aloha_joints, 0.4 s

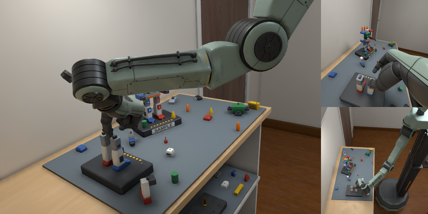R joints -49 28 62 -44 -106 145, 568 298 162, 46 -5 -89, -5 -100 3, 14, tips 20 34 149, 21 80 150, 8 54 76, -14 51 68. Torso joints 830. Base. Camera 34 724 476, 60 -71 -36, -78 -62 -8
[-0.861, 0.497, 1.089, -0.774, -1.851, 2.523, 0.12, 0.020, 0.034, 0.149, 0.021, 0.080, 0.150, 0.008, 0.054, 0.076, -0.014, 0.051, 0.068, 0.830, 0.000, 0.000, 0.000]

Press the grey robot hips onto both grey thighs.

[-0.761, 0.311, 1.470, -0.824, -1.900, 2.264, 0.34, 0.020, 0.016, 0.148, 0.020, 0.098, 0.150, 0.008, 0.053, 0.087, -0.013, 0.049, 0.078, 0.830, 0.000, 0.000, 0.000]
